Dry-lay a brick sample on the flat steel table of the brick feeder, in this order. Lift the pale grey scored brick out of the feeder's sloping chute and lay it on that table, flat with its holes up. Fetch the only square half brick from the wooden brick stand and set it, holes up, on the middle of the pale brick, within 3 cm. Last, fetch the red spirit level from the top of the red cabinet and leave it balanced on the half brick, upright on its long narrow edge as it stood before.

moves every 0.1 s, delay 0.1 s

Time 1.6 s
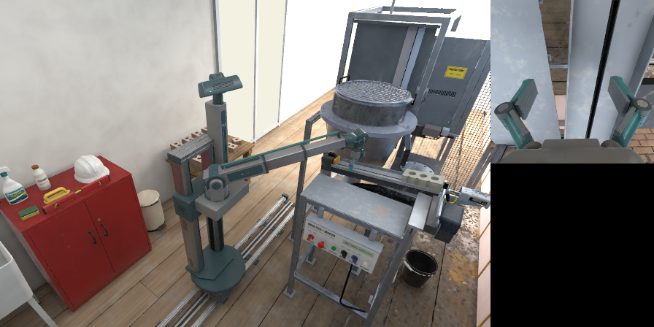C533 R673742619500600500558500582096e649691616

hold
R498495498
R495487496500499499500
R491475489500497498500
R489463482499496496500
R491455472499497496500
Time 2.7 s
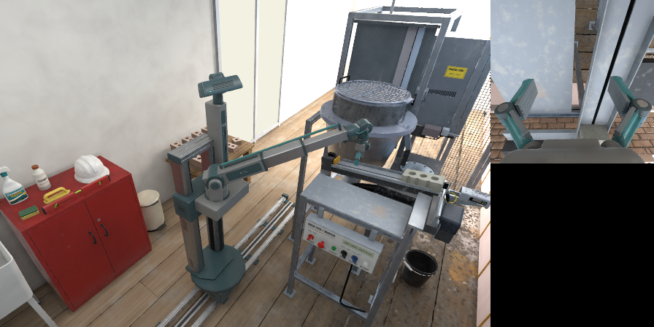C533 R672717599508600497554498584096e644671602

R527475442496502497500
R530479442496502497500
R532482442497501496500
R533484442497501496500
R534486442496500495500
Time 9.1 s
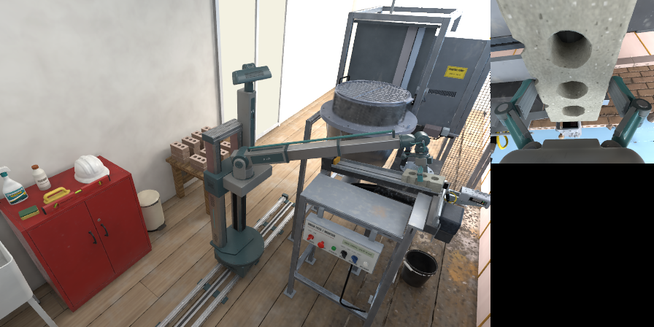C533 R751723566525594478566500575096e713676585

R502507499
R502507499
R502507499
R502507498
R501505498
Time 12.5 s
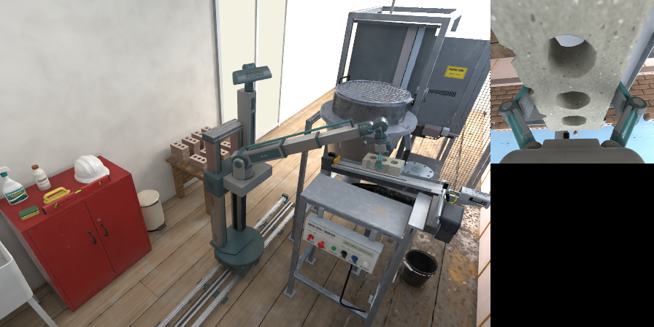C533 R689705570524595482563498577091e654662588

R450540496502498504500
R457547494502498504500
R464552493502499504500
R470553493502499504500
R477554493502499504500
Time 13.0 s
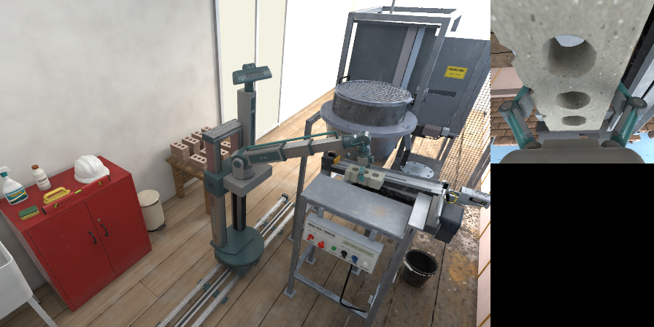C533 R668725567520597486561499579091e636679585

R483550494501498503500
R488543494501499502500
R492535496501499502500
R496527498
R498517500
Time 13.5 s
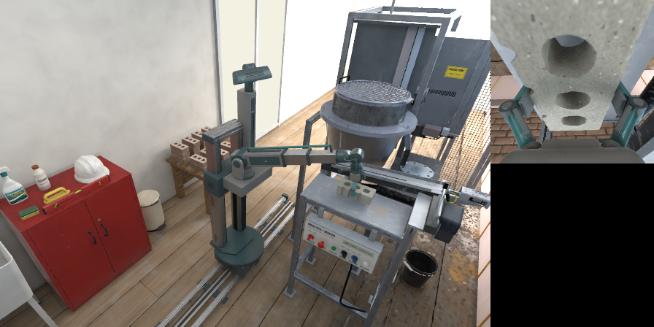C533 R661749564516598488560500580091e631700582

R498507501
hold
R498495501
hold
hold
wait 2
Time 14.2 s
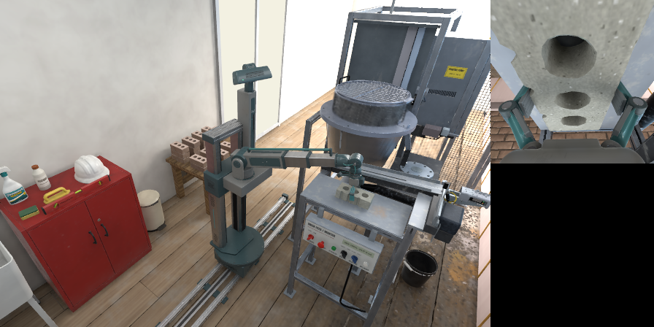C533 R661755564515598489559500580091e631705582

R498493501
hold
hold
R498494501
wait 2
R499495501
R499497501
R499500501500500499500
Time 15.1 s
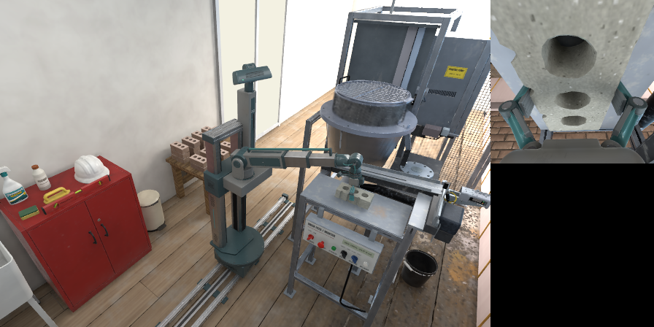C533 R661755564515598489559500580091e631705582

R499501501
R498501501
R498501501
R498501501
R499501501
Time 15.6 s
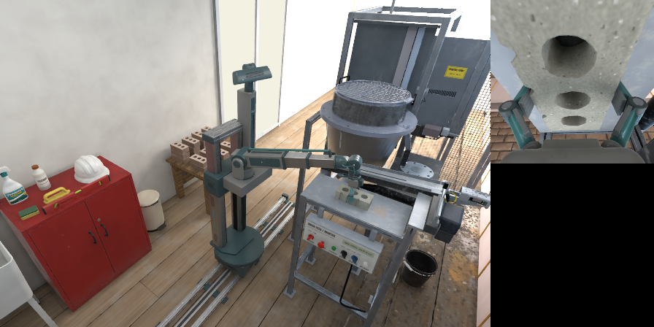C533 R661758564516598489559500580091e630707582

R499501501
R499503501
R499494501
hold
hold
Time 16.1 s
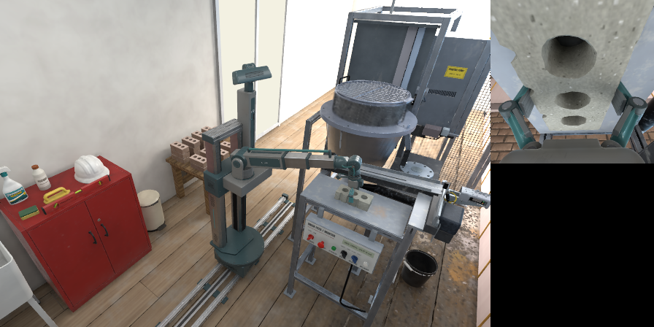C533 R661758564516598489559500580091e630708582

hold
hold
hold
R499499500500500500510
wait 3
R500498500
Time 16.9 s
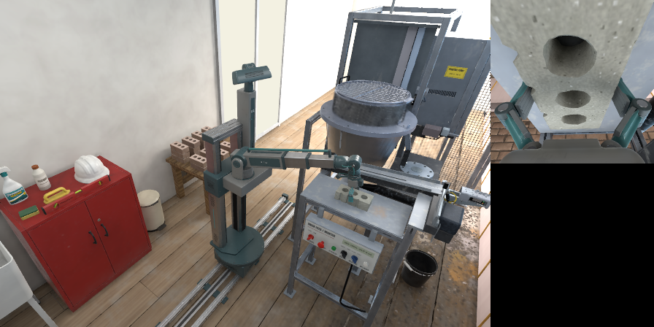C533 R661758564516598489559500580096e630708582

R500490500
R500478500
R500467500
R498458504
R493451512500498500500
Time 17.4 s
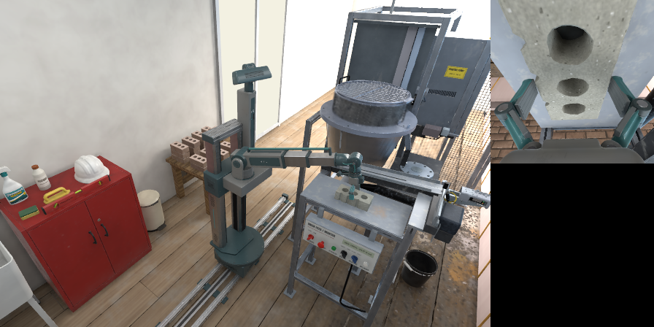C533 R661752564516598489559500580096e630702582

R487449524500496500500
R481452537500493501500
R477459547500492501500
R474466553501490501500
R472472557501490501500
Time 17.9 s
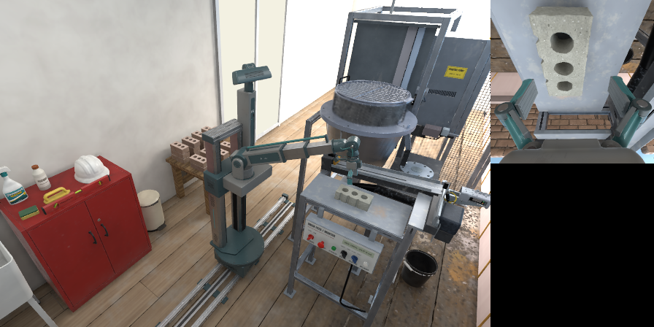C533 R654730577516598490553500585096e623682595

R471477559501489501500
R471481561501489500500
R471484561501489500500
R471487562501489500500
R471490563501489500500
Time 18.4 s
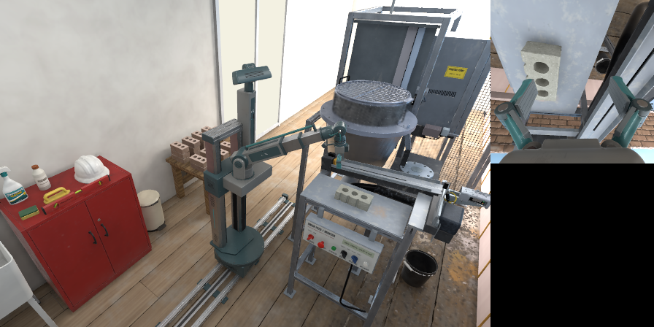C533 R642721600517598493540500592096e612677611

R472492564501489500500
R472495564500489500500
R472496564500488499500
R473499564501488499500
R473501564501489499500
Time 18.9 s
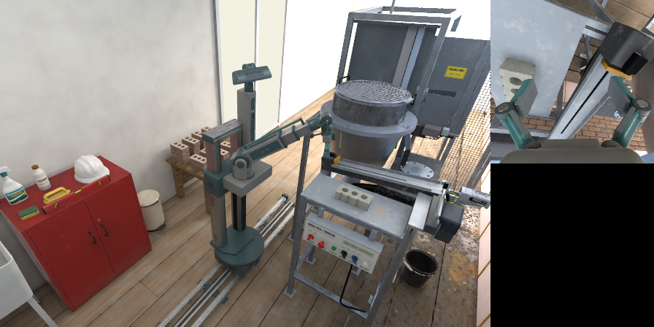C533 R630717628519598495524500597096e598675634

R473504564501489499500
R474507565500489498500
R473509564500489497500
R473511564500489497500
R472512563500489497500
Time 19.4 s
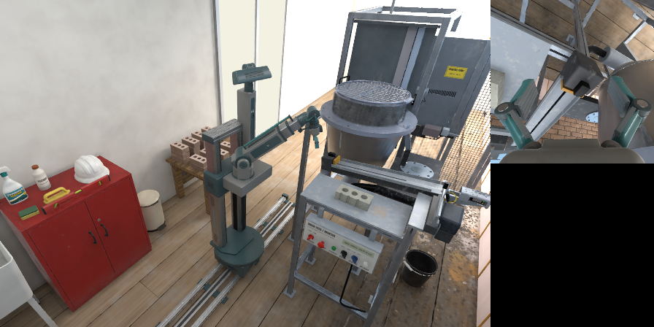C533 R618719655522598498508500600096e585678655

R471514562500489497500
R469515561500490498500
R468516560499491499500
R468517560499491500500
R469519560499491500500
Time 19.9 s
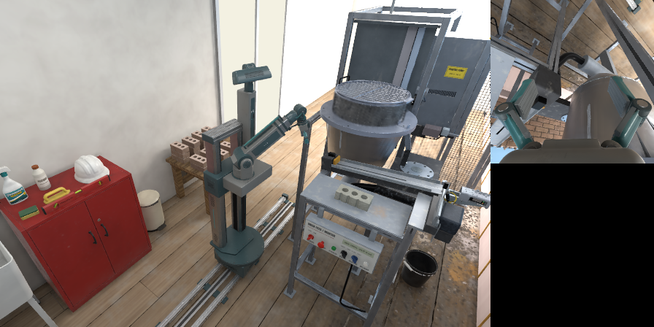C533 R604725682526597500492502600096e571685675

R471522560499491501500
R473525560498491502500
R477529560498491503500
R481532560499491503500
R485536558499491504500
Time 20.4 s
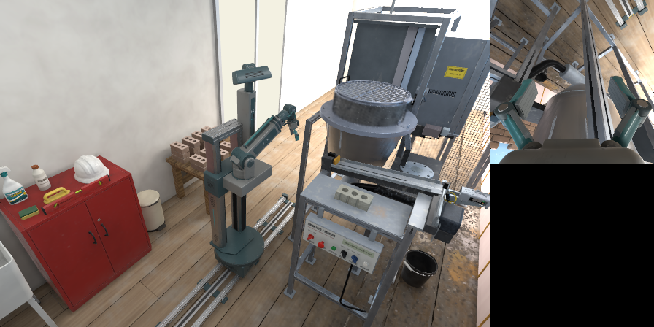C533 R591734707524597500479505598096e561693695

R490540557500491504500
R495544555500492505500
R499547552500493504500
R503547547500494504500
R506544540500494504500
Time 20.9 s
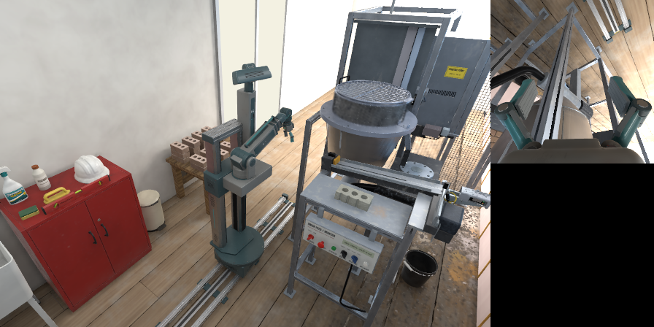C533 R587752731519598501467506594096e560705714

R507536531500496504500
R506526521500497503500
R504515511
hold
hold
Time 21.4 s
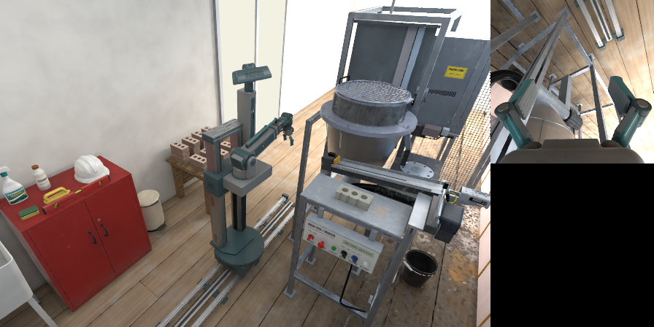C533 R589766743514599501461505592096e565716725

R500500500
hold
hold
hold
hold
R501501500
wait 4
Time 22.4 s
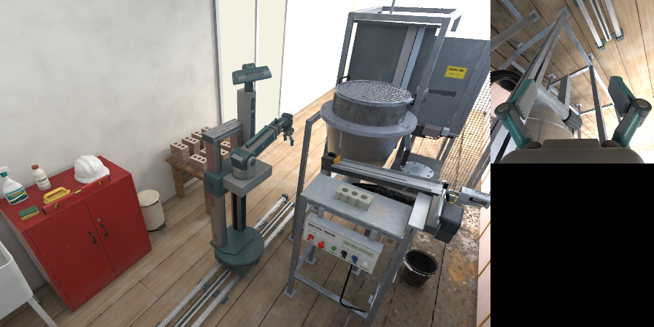C533 R589767744514599501461504592096e565717725

B499502503
B499505510
R500500501 B500510519
B499515528
B499520537
B500524545
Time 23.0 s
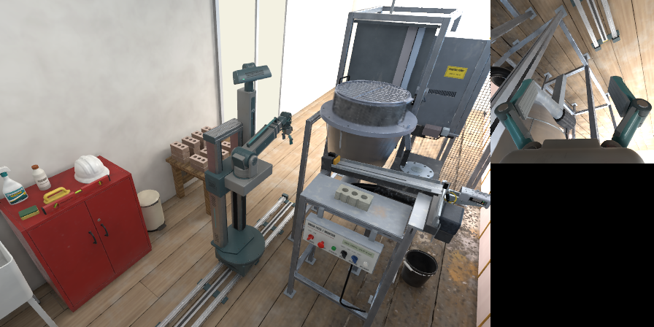C533 R587767752514599502457504590096e564717732

B500529552
B501533558
B503537564
B505540569
B508543574
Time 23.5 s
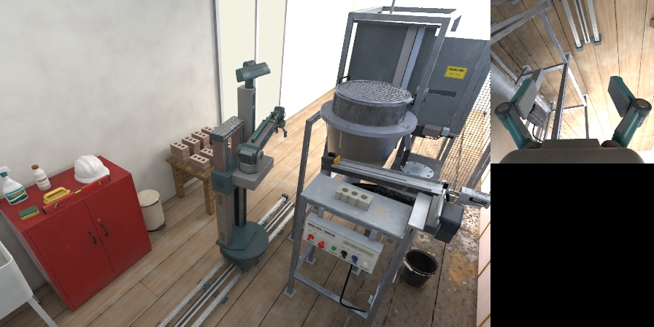C533 R576767783513599504439505579096e558717759

B511546578
B514547580
B517547581
B520547582
B523545583
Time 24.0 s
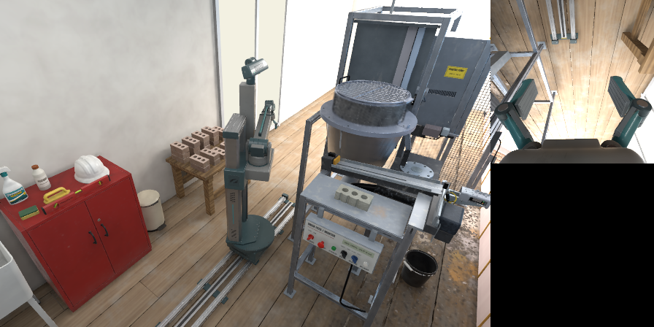C533 R557767821512599508419505558096e546717793

B526543581
B527540579
B528536576
B528532572
B527528567
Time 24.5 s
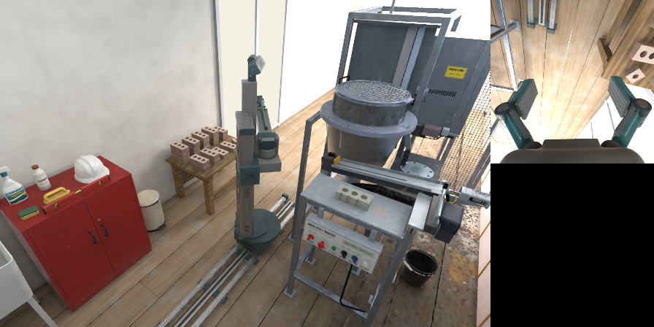C533 R533767849509599511405505531096e531717819

B526523561
B524519555
B521516548
B518513540
B514510532
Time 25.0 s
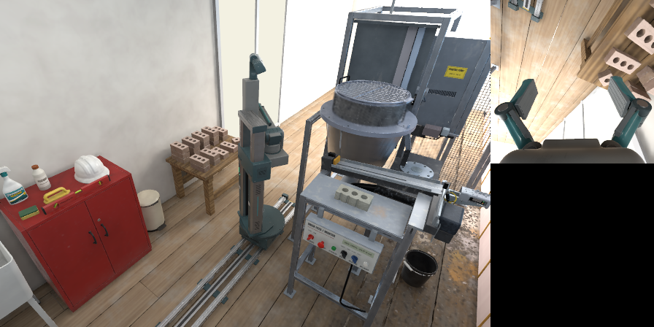C533 R515767861506599513401505510096e519717831

B511507524
B507503515
B503501507
hold
hold
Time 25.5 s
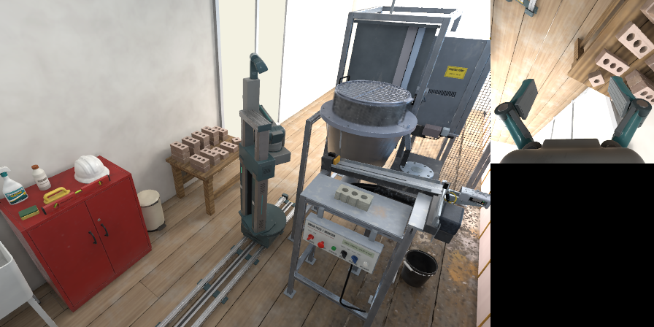C533 R508767863505599513400505502096e515717834

hold
hold
hold
R498506507500499500500
R495513515499498500500
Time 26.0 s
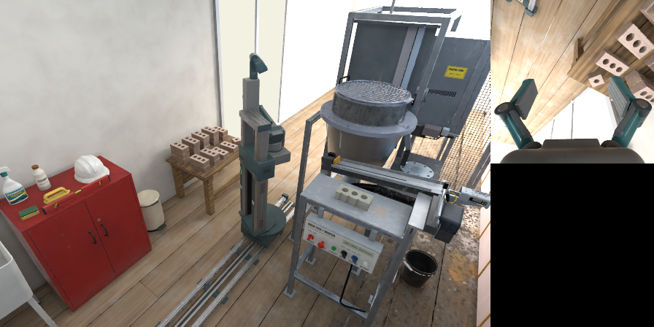C533 R508767863505599513400504502096e515717834

R491523528498497500500
R488531538498495500500
R486538546498494500500
R485542549498493500500
R485544551498493500500
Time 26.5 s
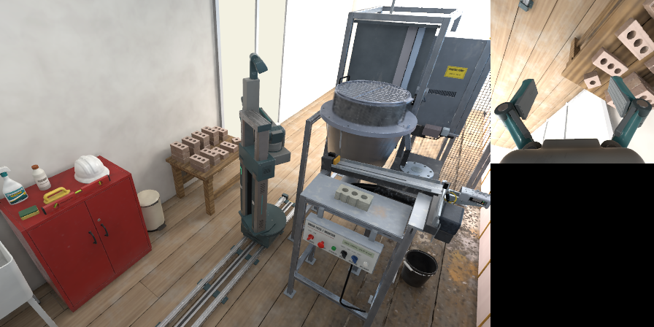C533 R503779877504599511400505495096e511724846

R485544551498492500500
R485544551498492501500
R484545551498492501500
R484546550498493501500
R484546550498493500500
